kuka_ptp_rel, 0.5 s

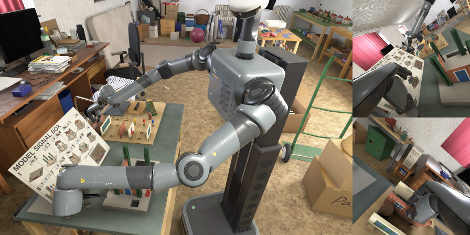R joints 43 53 -61 59 45 -38 53, 702 -451 77, 0 0 -100, 93 -36 0, 1, tips 17 36 123, 24 54 125, 6 54 125, -13 41 63. L joints 53 26 -24 47 91 -76 -76, 683 126 154, 3 -27 -96, -13 95 -27, 96, tips 17 13 122, 29 -106 123, 6 -107 125, -18 -107 121. Torso joints 737. Base. Camera 475 682 829, -20 -80 -57, -97 23 1

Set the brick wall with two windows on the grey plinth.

R: PTP_REL {A1 0.10, A2 1.63, A3 0.74, A4 2.47, A5 0.43, A6 -1.59, A7 -0.05}
R: GRIP(0.0)
R: SET_middle({middle_x 0.0, middle_y -1.0, middle_z -0.3})
R: SET_ring({ring_x -0.1, ring_y 0.5, ring_z -3.2})
L: PTP_REL {A1 0.10, A2 -0.06, A3 -0.01, A4 -0.20, A5 0.00, A6 -0.01, A7 -0.08}
